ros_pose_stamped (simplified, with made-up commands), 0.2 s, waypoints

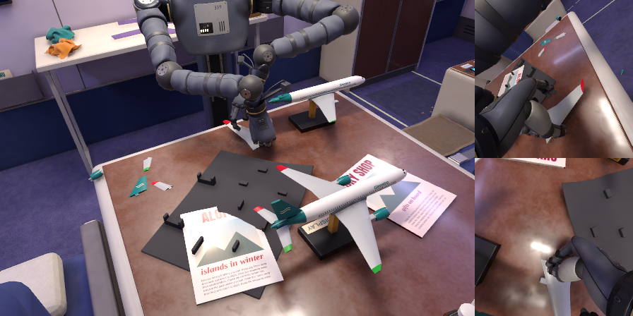R 525 125 755, -60 13 -79, 80 14 -59, 0, tips 14 41 124, 24 48 125, 7 50 125, -10 41 63, -21 40 57. L 464 61 795, 3 8 -100, -56 83 5, 72, tips 15 -3 124, 24 -90 125, 6 -90 125, -10 -40 66, -21 -39 59. Base. Camera 1473 -68 1444, -78 7 -62, 14 99 -7
right_pose: {position: {x: 0.5252, y: 0.1248, z: 0.7553}, orientation: {x: -0.634, y: -0.701, z: 0.161, w: 0.283}}
right_gripper: {position: 0.0000}
right_thumb: {thumb_x: 0.0145, thumb_y: 0.0407, thumb_z: 0.1244}
right_index: {index_x: 0.0238, index_y: 0.0484, index_z: 0.1250}
right_middle: {middle_x: 0.0066, middle_y: 0.0501, middle_z: 0.1254}
right_ring: {ring_x: -0.0097, ring_y: 0.0411, ring_z: 0.0633}
right_little: {little_x: -0.0209, little_y: 0.0399, little_z: 0.0571}
left_pose: {position: {x: 0.4637, y: 0.0612, z: 0.7945}, orientation: {x: -0.293, y: 0.955, z: 0.035, w: 0.027}}
left_gripper: {position: 0.0720}
left_thumb: {thumb_x: 0.0152, thumb_y: -0.0032, thumb_z: 0.1238}
left_index: {index_x: 0.0241, index_y: -0.0900, index_z: 0.1252}
left_middle: {middle_x: 0.0061, middle_y: -0.0903, middle_z: 0.1248}
left_ring: {ring_x: -0.0096, ring_y: -0.0404, ring_z: 0.0659}
left_little: {little_x: -0.0212, little_y: -0.0388, little_z: 0.0594}
base: {forward: 0.0000, left: 0.0000, turn_left: 0.000}

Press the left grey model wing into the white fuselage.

right_pose: {position: {x: 0.5252, y: 0.1248, z: 0.7552}, orientation: {x: -0.635, y: -0.701, z: 0.161, w: 0.283}}
right_thumb: {thumb_x: 0.0145, thumb_y: 0.0439, thumb_z: 0.1234}
right_index: {index_x: 0.0238, index_y: 0.0502, index_z: 0.1247}
right_middle: {middle_x: 0.0062, middle_y: 0.0496, middle_z: 0.1243}
right_ring: {ring_x: -0.0098, ring_y: 0.0410, ring_z: 0.0628}
right_little: {little_x: -0.0206, little_y: 0.0399, little_z: 0.0566}
left_pose: {position: {x: 0.4642, y: 0.0619, z: 0.7884}, orientation: {x: -0.290, y: 0.955, z: 0.048, w: 0.029}}
left_gripper: {position: 0.0722}
left_thumb: {thumb_x: 0.0153, thumb_y: -0.0029, thumb_z: 0.1238}
left_index: {index_x: 0.0241, index_y: -0.0902, index_z: 0.1252}
left_middle: {middle_x: 0.0061, middle_y: -0.0904, middle_z: 0.1248}
left_ring: {ring_x: -0.0096, ring_y: -0.0401, ring_z: 0.0654}
left_little: {little_x: -0.0210, little_y: -0.0388, little_z: 0.0595}
